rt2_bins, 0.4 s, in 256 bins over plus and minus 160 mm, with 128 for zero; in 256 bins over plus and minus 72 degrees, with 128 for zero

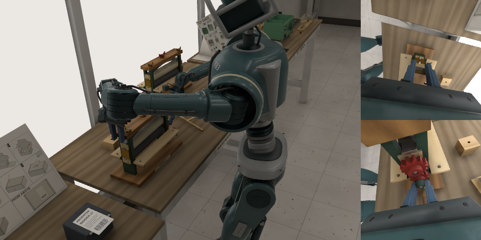R 403 -203 103, 19 67 -72, 97 -26 1, 21. L 488 123 216, 0 0 -100, 97 -26 0, 25. Base. Camera -91 1188 986, 25 -82 -51, -96 -26 -5

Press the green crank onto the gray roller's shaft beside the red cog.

0 127 124 128 128 128 128 255 129 132 129 128 128 128 196 128 128 128
